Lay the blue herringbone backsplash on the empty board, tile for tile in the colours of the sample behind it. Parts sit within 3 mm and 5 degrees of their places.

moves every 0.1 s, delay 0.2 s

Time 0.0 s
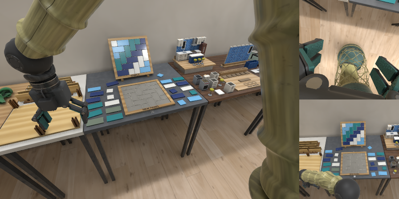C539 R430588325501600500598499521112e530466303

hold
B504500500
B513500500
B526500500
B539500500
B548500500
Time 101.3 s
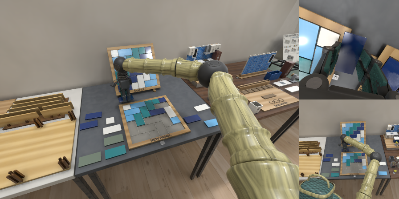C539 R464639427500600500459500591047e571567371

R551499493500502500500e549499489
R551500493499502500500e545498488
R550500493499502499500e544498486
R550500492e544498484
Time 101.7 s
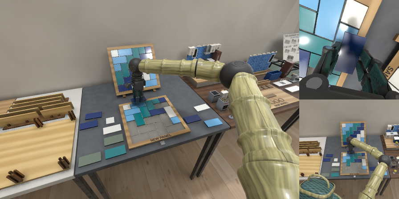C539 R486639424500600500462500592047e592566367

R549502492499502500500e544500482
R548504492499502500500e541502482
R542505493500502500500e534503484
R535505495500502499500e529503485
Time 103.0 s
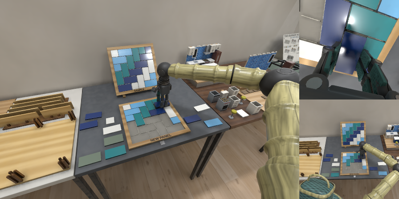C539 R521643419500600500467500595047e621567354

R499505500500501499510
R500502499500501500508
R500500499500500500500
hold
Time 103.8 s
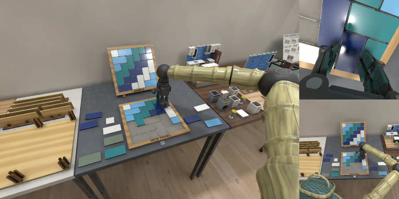C539 R520646419501600500468500595056e620568354

hold
R500496500
R500491499
R505487496e508498495
R511486493
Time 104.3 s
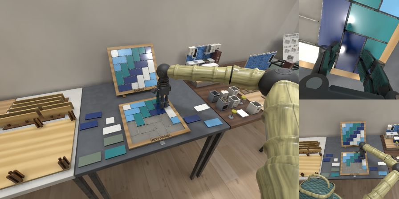C539 R520644419501600500468500595056e620567354

R520487487
R528489482
R535494477e533500476
R541498474e539504470
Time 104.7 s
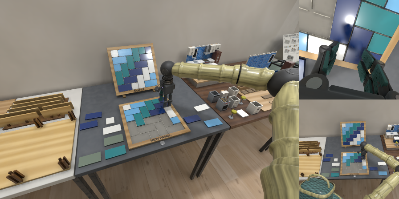C539 R529639414501600500468500595056e629565348

R543500474e538504468
R543501473499501500500e537504466
R541504473e536508465
R540507475
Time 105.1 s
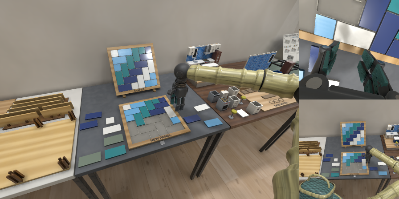C539 R547638403500600500468500595056e646566335

R536510478
R529511481
R520508487
R513507491
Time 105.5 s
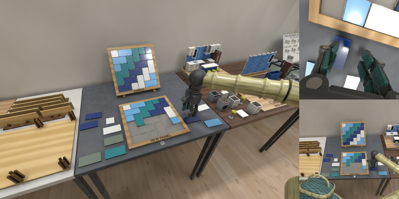C539 R563643393500600500469500595056e658570321

R506504496
hold
hold
hold
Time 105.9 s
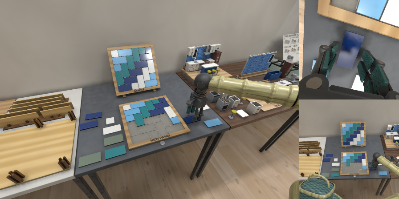C539 R566645391500600500469500595056e661571317

R499499499
hold
R499499499
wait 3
R499508500
R499515500
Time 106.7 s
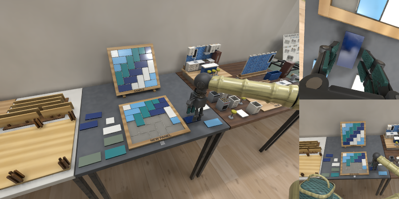C539 R566645391501600500469500595056e661571318

R499514499
R499508500
hold
R500501500
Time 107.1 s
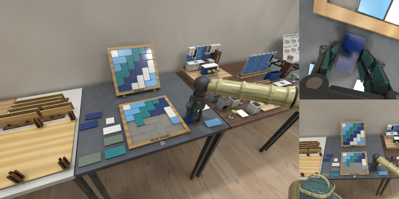C539 R566650391500600500469501595056e660572318

R500500499500501500485
hold
hold
R499499500
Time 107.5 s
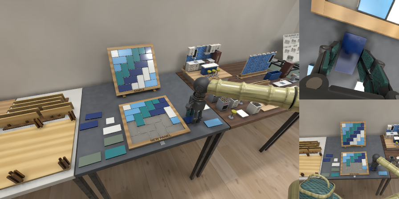C539 R566650391500600500469501595047e660572318

hold
hold
R499493500500499500490
R498487499
R493482497e499499501
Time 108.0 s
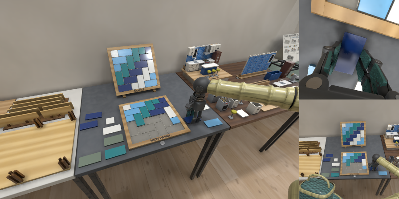C539 R566649391500600500469501595048e660572318

R486481493
R475482488
R466484485
R457491480
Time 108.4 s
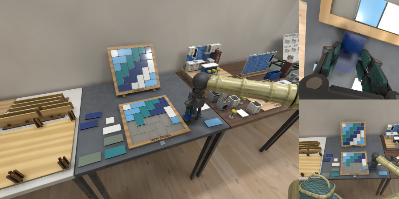C539 R560641388500600500469500595047e659570320

R450497477e477496527
R448500476e476498528
R448500476e473495529
R448499476e470496530
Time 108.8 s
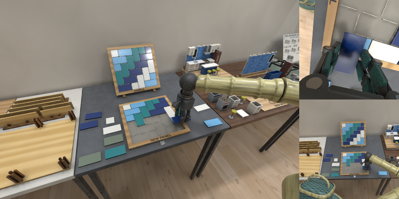C539 R540640379501600500469500595047e650567331

R447499475e467496531
R447500476500499500500e462495532
R448500476e460493531
R449501476e457496530
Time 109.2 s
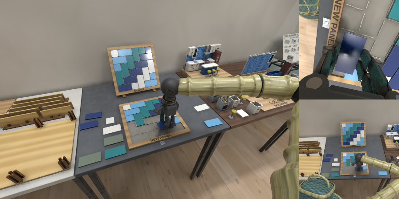C539 R518640368501600500468500595047e635565344

R450503477e457497528
R454505479e459500525
R462505483e464501520
R473505487
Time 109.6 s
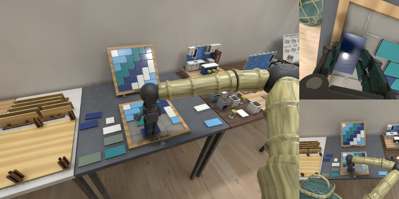C539 R497641358502600500468500595047e616563357

R483505492
R492503496500499501500
hold
hold
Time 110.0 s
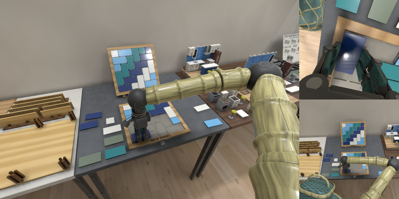C539 R489643354501600500467500595047e607564361

hold
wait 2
R500500501
hold
hold
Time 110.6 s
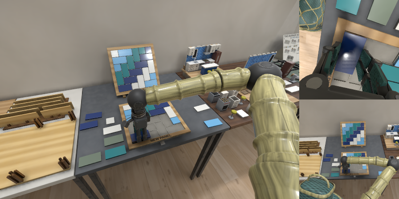C539 R489643354500600500467500594047e607564361

hold
R500503500
R500507500499501500500
R500508500
R500506500500500500510
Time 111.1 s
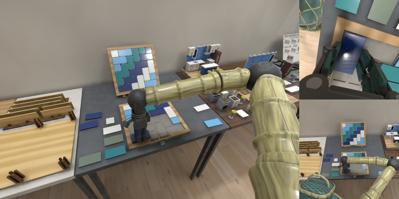C539 R489645354500600500468501595047e607565361

R500503499501500500508
R500501499
R500500500500500500500e500505500
Re500505500
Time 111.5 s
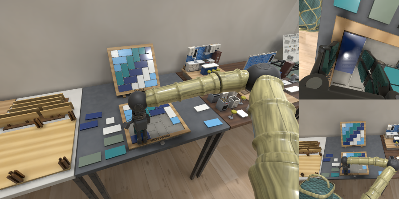C539 R489647354500600500468500595056e607565361

hold
hold
R499496499
R499491499
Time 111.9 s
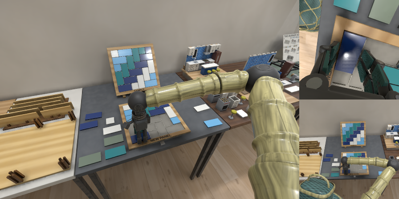C539 R489647354500600500468500595056e607567361

R494487496
R487486492
R477487486e477492508
R469491481e467497512
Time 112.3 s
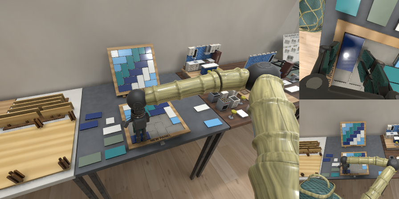C539 R486642353500600500468500595056e604563362

R461498475e455498515
R456504473e450500516
R459509474e451504513
R466509479e458503509
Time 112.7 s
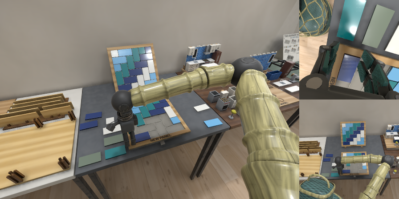C539 R470641343501600500468500595056e586562368

R476508484e470505506
R485506490
R493504495
hold
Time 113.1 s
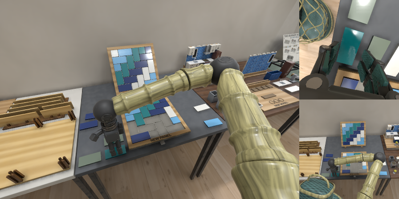C539 R459644335501600500468500595056e572563371

R500500500
hold
R500501500
R500508500
R501514500
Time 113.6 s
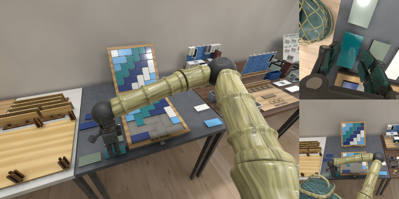C539 R459644335500600500468500595056e572564371

R500514500e498510501
R500509499
R500504500
R500501500
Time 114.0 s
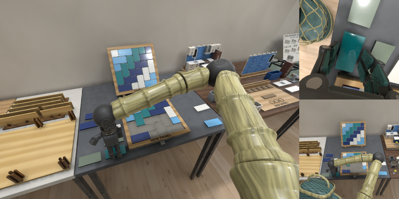C539 R459650335501600500468501595056e571567371

hold
R500500500500500500485
hold
hold
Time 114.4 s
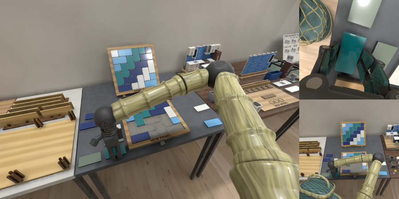C539 R459650335500600500468500595055e571567371

hold
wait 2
R499494499500502500490
R500487500500506500500
R501482502500512500500e502491498
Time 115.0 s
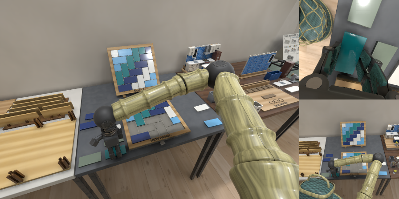C539 R459650335500600500468500595048e572567371

R502480504500516500500e506491498
R504482508500518500500e507491497
R506485512500519500500e511491497
R508491515500519500500e513495497
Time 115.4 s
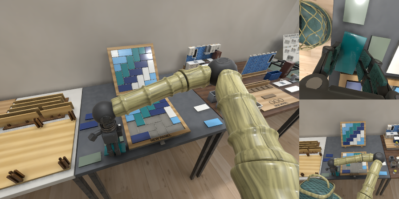C539 R460642336500600500487500599047e574562370

R509497517500519500500e513498497
R509500518500519500500e512500497
R509500518500519500500e512499497
R509500517500519500500e511499497
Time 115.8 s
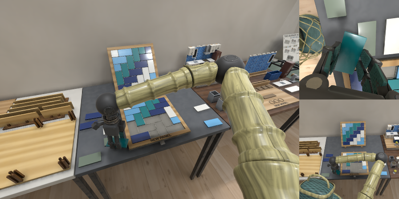C539 R463639343500600500516500599047e580561369

R509500518500519500500e512500497
R509499518500518500500e512500497
R509499518500518499500e511501498
R509500518501519499500
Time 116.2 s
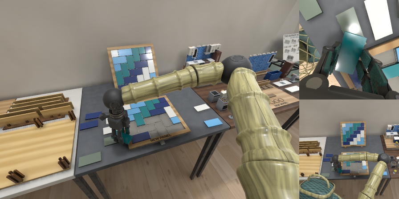C539 R467640351500600500543500590047e586561368

R509501517501519500500
R509502517500519500500e511503497
R509502517500519500500
R509504517500519500500
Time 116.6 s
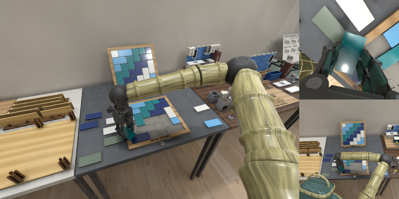C539 R471640359501600500567500575047e590562367

R508504517501519500500
R508505515500519500500e507504498
R507504513500518500500e508504498
R505503509500515500500e504504499
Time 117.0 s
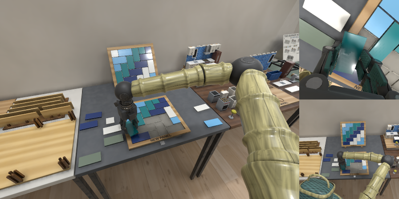C539 R475642366501600500585499552047e594562366

R502501505501512500500
R501500502501507500500
hold
hold
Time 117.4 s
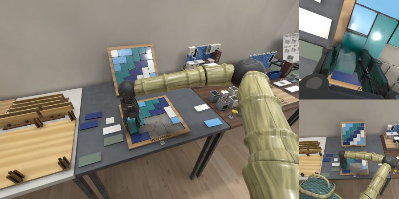C539 R477643370500600500594500533047e595563365

hold
R499503500
R499506500
R500507499
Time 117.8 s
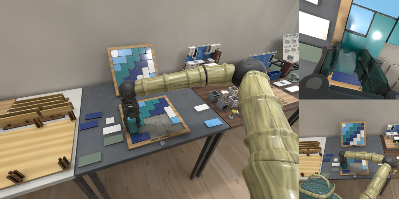C539 R477643370500600500595500533047e595563365

R500505499500501500510
R500502500500501500508
R499500500
hold
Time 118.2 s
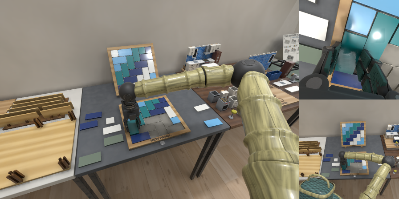C539 R477646370500600500595499532056e595564366

hold
hold
R500496500500497500500
R499491500500493500500
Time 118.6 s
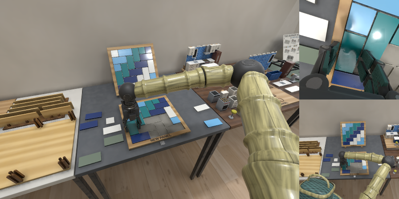C539 R477646370500600500595500532056e595564366

R496487501500488500500e499497500
R491487503500484500500e493499502
R484488507500483500500
R477490510500482500500
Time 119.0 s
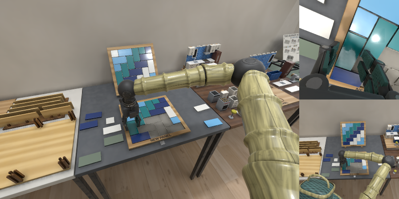C539 R475641371500600500588500547056e594562366

R472494511500482500500e473499507
R468498513500482500500e469503508
R466500514500482500500e466504508
R465500514500482500500e466504507
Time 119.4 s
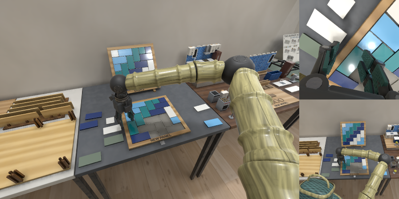C539 R463638376500600500572500569056e582561369

R466500513501483500500e466505506
R466500513501483500500e466505505
R466500514501482501500
R466500514500482501500
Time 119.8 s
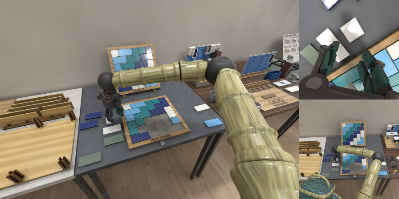C539 R448638381501600500551500586056e567563371

R466499514500482500500e465505502
R466500514501483500500e466506501
R467502514501483501500e467506500
R467502514501482501500e466506499
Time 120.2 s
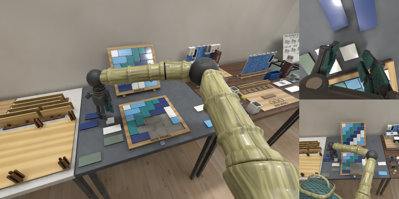C539 R433639387501600499526501596056e552565372

R468505513501482500500e467508498
R469508512501482500500e467508497
R472510511501483500500e470510497
R477510510501483500500
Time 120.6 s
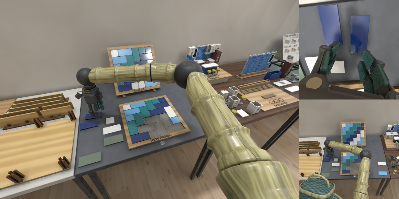C539 R420640393501600499499501600056e537568371

R484507507501485501500
R490507504500488501500
R495502502500493500500
R499501500501498500500
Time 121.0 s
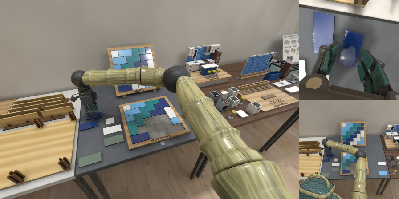C539 R412645396501600499477501597056e528572370

hold
hold
hold
hold
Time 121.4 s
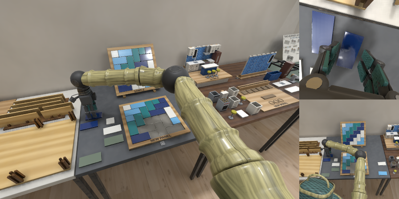C539 R411645396500600500475500597056e528572370

R500507500
R501515500e501510500
R500515500e501511500
R500509500
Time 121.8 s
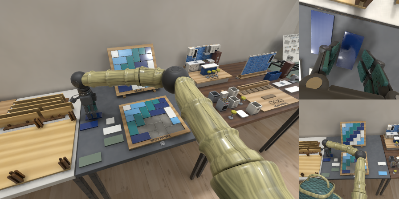C539 R411647396501600500475500597056e528573370

hold
hold
hold
R500500500500500500485
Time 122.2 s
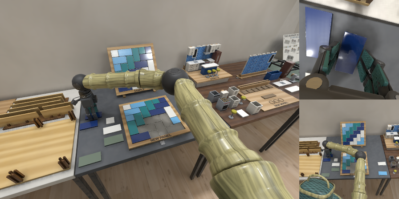C539 R411650396501600500475500597056e528575370

hold
hold
hold
R500500500
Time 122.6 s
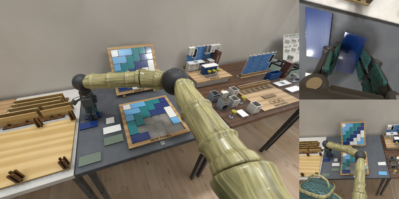C539 R411650396501600500475500597048e528575370

hold
R500500500500500500490
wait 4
R500494500500499500500
R501488500
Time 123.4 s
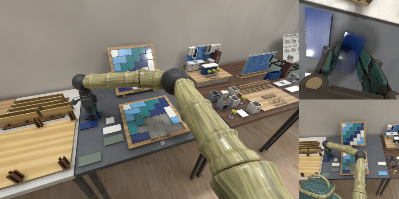C539 R411650396501600500475500597047e528575370

R506482499500499500500
R514479498e515491503
R525480497500499500500e528491504
R535485495e539490504
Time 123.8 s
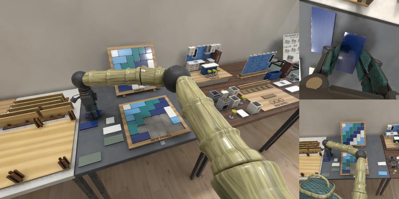C539 R414644396501600500474500596047e532571371

R545492495499499500500e546492504
R551496495499499500500e551495503
R554499493e553498501
R555500493499499499500e555497498
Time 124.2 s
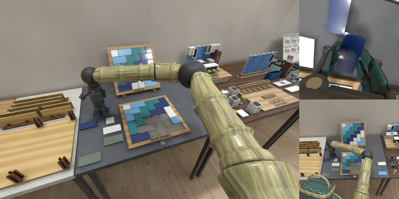C539 R432639394500600500472499596047e551567372

R554500494e552497496
R554500494499499499500e552499494
R555500493e554498491
R555501493500499499500e551499489
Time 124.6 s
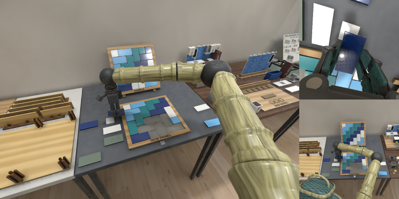C539 R456639392500600500471500596047e574567371

R555500494e553498486
R554500494499499500500e551498484
R553501494499499500500e551501482
R552504494e547503481
